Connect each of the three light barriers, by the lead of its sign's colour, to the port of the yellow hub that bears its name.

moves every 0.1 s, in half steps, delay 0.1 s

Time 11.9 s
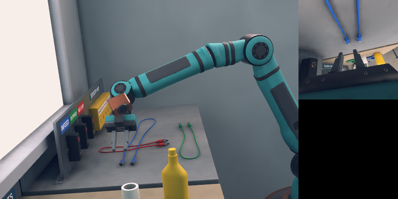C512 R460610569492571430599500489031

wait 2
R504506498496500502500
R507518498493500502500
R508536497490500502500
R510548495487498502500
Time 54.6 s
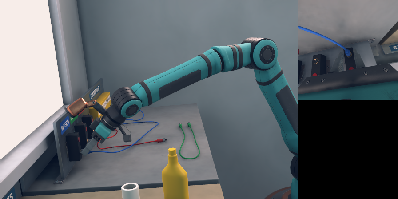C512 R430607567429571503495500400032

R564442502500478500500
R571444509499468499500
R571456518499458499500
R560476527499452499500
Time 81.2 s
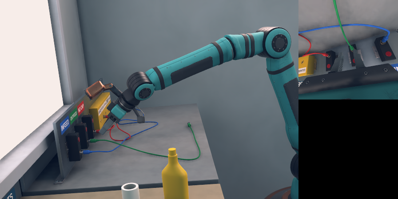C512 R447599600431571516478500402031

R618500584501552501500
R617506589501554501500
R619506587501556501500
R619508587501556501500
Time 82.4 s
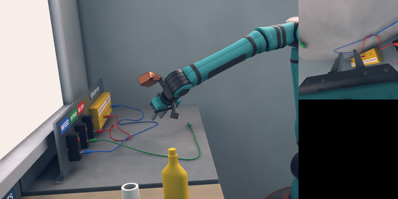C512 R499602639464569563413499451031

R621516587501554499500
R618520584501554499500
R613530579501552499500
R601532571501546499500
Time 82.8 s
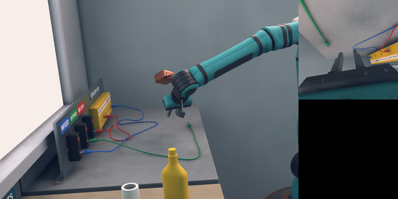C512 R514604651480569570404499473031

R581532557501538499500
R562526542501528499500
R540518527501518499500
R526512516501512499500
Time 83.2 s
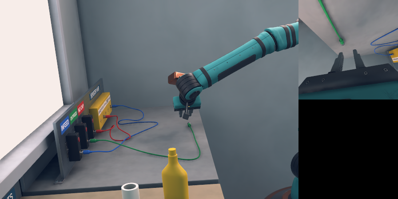C512 R528609661497568573400500496031

hold
hold
hold
R504498501
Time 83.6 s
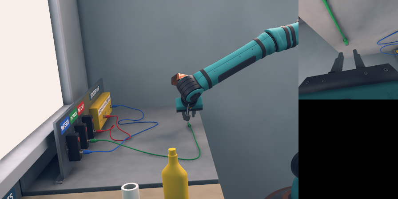C512 R530610663500568574400500500031

hold
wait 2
R502508504
R503518508
R505536510
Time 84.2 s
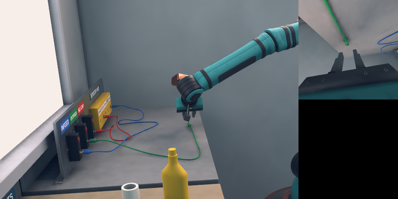C512 R531611663500568574400500500031

R505546510
R504548507
R503540503
R501528501
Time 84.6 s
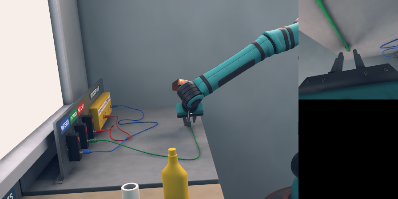C512 R531618664500568574400500500031

R503518500
hold
hold
hold
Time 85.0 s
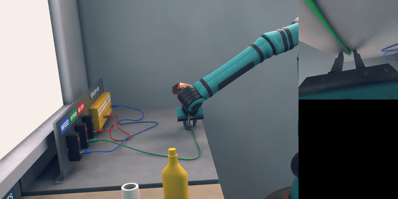C512 R531621664500568574400500500031

R501498501500500500469
hold
hold
hold
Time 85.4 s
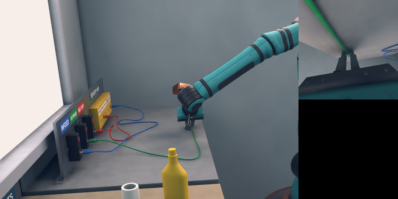C512 R531621665500568574400500500013

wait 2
R496486502499498501500
R490472505499494501500
R475442509499486501500
R462418514500478500500
R440406520500468500500
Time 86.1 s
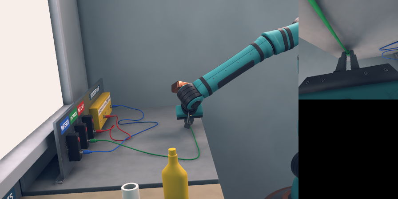C512 R530618665498568573400500498013

R423408526500460500500
R408432531499454501500
R399458534499450501500
R395480536499446501500
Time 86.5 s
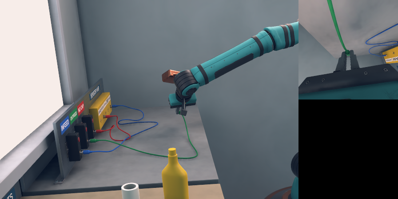C512 R519605668486569571402501480013

R392490536499444501500
R392496536499444501500
R393496534499444501500
R393496534500444503500
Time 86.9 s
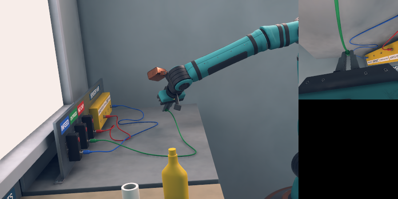C512 R501603674465570562413501450013

R393498534499444501500
R392498533499446501500
R393498534499446501500
R392500533499446501500
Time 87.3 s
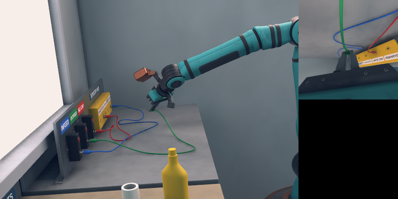C512 R486602678450570551428501430013

R393498534500444500500
R393498534500444500500
R395498536499446501500
R399500540499448501500
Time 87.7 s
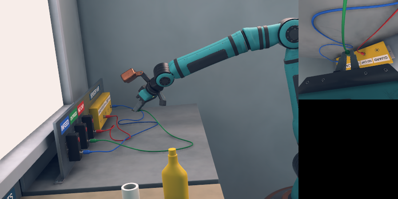C512 R470603683439571535451501413013

R408504548499450501500
R423512562499454501500
R437518573500458503500
R451520575500464503500
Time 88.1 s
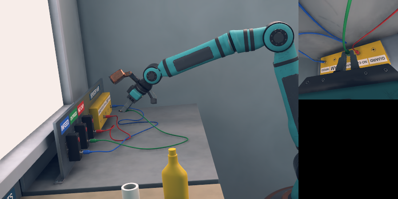C512 R455603689432571517476500403013

R457518569500472503500
R463514551501480501500
R466508531
R472502515
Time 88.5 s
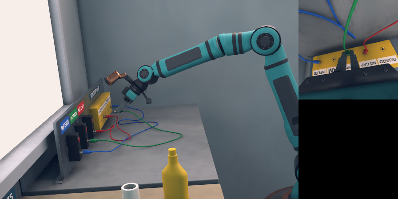C512 R447607700430571505492500400013

R479500505500498500500
hold
hold
hold
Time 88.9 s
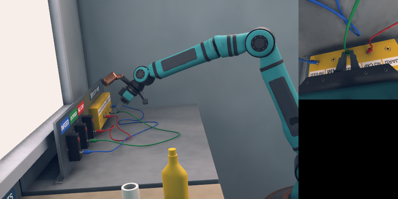C512 R443608702429571504495500400013

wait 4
R501496499
hold
hold
R493496499
R484496499
R479496499
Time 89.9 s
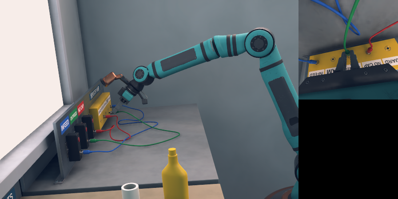C512 R442607701429571504495500400013

R476498499
R476498499
R475496501
R475496501
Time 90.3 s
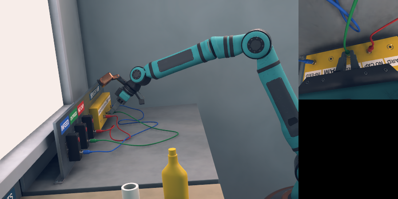C512 R439608701430571504495500400013

R472496501
R475496501
hold
hold
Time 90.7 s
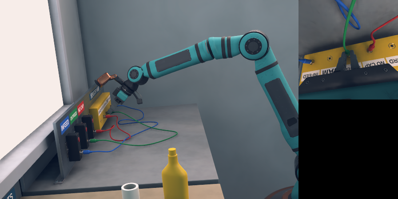C512 R437608702431572503495500400013

hold
R492496500
R499496499
R501496499
R504496498
hold
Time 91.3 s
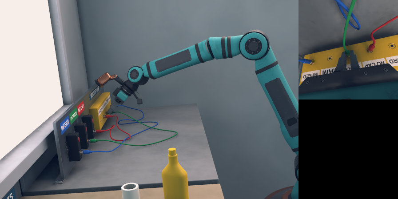C512 R437608702430572504495500400013

hold
hold
R503496497500500500519
hold
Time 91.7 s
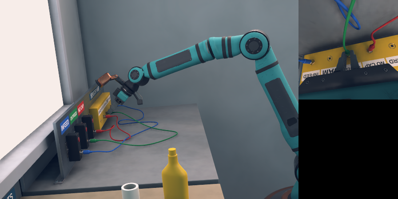C512 R437608702430571504495500400016

hold
R503496500
hold
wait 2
R508490500
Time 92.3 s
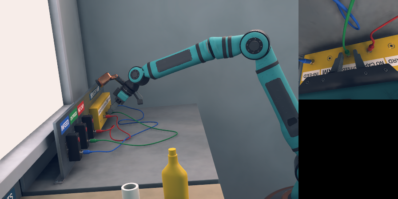C512 R437607701430571504495500400032

R520480499
R538460497
R559442495
R580422493
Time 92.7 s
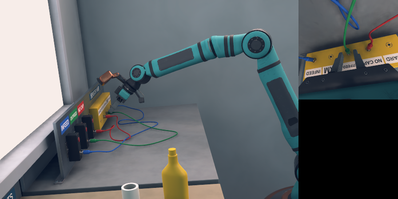C512 R440605701430571504495500400032

R597412493
R609402493
R614400492
R614404492
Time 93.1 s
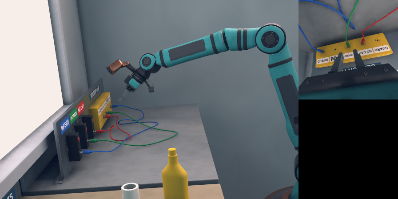C512 R454592700430571504495500400032

R607410491
R589428493
R571444495
R547462497
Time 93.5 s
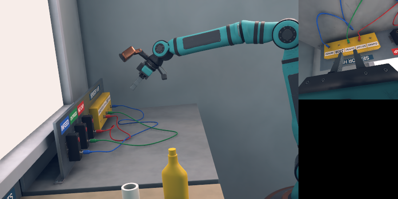C512 R470579700429571504495500400032

R530474498
R516486498
hold
hold
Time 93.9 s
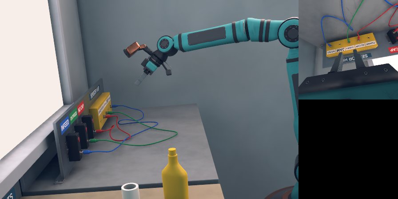C512 R474575700430571504495500400032

hold
hold
hold
hold
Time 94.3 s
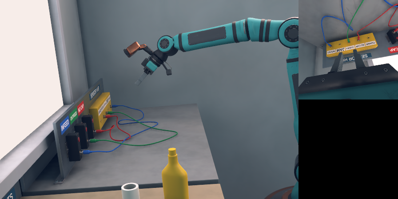C512 R474575700430571504495500400032

hold
hold
hold
hold
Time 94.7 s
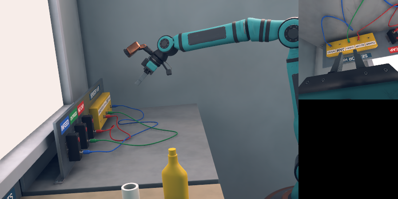C512 R474575700430571504495500400032

done
